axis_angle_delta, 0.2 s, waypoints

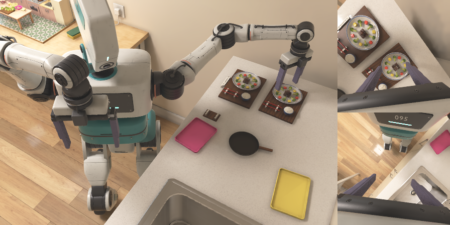R 372 4 278, 0 0 -100, 0 100 0, 128. L -89 744 71, 0 0 -100, -44 90 0, 88. Base. Camera 929 210 991, -68 1 -73, 2 100 0

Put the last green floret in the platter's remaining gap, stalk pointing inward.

right position: 0.0 0.0 0.0
left position: 4.0 0.8 2.4; rotation: -0.76 0.54 -0.35 0.1; gripper: 11.8
base: 0.0 0.0 0.0
